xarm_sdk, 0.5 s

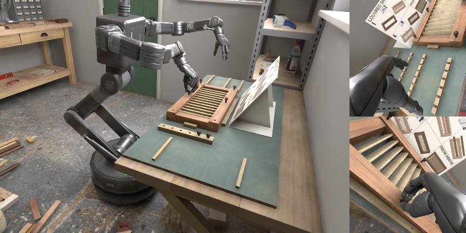R 438 -98 866, -6 -14 -99, 100 -6 -5, 8, tips 15 34 125, 24 56 125, 6 58 126, -10 42 58, -22 41 52. L 547 339 963, 0 -1 -100, -66 75 0, 96, tips 15 12 123, 24 -106 124, 6 -106 125, -10 -40 66, -22 -39 60. Base. Camera 642 -1271 1333, -20 86 -47, 97 26 5
right.set_servo_cartesian([437.6, -98.4, 865.7, -177.0, 8.2, 87.0])
right.set_gripper_position(70)
right.move_thumb(14.7, 34.2, 124.5)
right.move_index(24.1, 56.2, 125.0)
right.move_middle(5.8, 57.9, 125.6)
right.move_ring(-10.4, 41.8, 58.2)
right.move_little(-21.5, 40.7, 52.5)
left.set_servo_cartesian([546.9, 339.4, 963.3, -179.9, -0.4, -138.8])
left.set_gripper_position(850)
left.move_thumb(15.4, 12.1, 123.1)
left.move_index(23.6, -105.6, 124.3)
left.move_middle(6.2, -106.3, 125.4)
left.move_ring(-9.8, -40.1, 66.1)
left.move_little(-21.6, -39.1, 59.8)
base.move(0.0, 0.0, 0.0)

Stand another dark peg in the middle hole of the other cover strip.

right.set_servo_cartesian([437.8, -98.3, 865.8, -177.0, 8.2, 86.9])
right.set_gripper_position(155)
right.move_thumb(14.6, 28.6, 124.9)
right.move_index(24.2, 62.5, 125.2)
right.move_middle(5.8, 64.0, 126.0)
right.move_ring(-10.5, 41.9, 58.7)
right.move_little(-21.3, 40.7, 53.0)
left.set_servo_cartesian([547.1, 339.4, 963.1, -179.9, -0.3, -138.8])
left.move_thumb(15.6, 11.6, 123.0)
left.move_index(23.5, -105.8, 124.7)
left.move_middle(6.1, -106.5, 125.7)
left.move_ring(-9.9, -40.4, 65.6)
left.move_little(-21.4, -39.1, 59.9)
